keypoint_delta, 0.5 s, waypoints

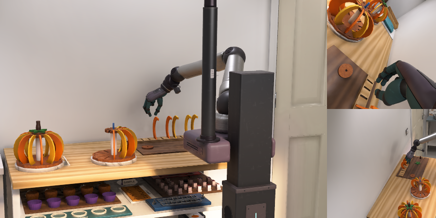R -52 465 2647, -9 94 32, -97 -1 -26, 14, tips 15 33 124, 24 62 126, 6 62 126, -10 41 66, -21 39 59. Base. Camera 637, 0 17 99, 100 0 0

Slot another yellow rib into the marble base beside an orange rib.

R618510624500498505492498498t500499501i500500500m500500500r500499499l500500500 B500500500
